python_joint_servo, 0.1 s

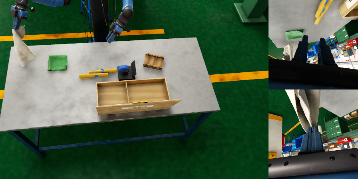R joints 53 4 129 7 -92 -7, 376 -570 1161, 48 -45 -76, 69 73 0, 2. L joints -11 -6 117 34 -79 -77, 468 16 1067, 37 -63 -68, 91 12 39, 26. Torso joints 836. Base. Camera 1534 -88 2312, -46 15 -88, 18 98 8
right.servo_j([0.930, 0.061, 2.259, 0.116, -1.613, -0.123])
right.gripper.move(0.002)
left.servo_j([-0.191, -0.097, 2.050, 0.592, -1.374, -1.345])
left.gripper.move(0.026)
torso.move(0.836)
base.move(0.000, 0.000, 0.000)

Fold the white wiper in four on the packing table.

right.servo_j([0.905, 0.101, 2.296, 0.097, -1.660, -0.231])
right.gripper.move(0.000)
left.servo_j([-0.137, -0.069, 2.003, 0.726, -1.389, -1.445])
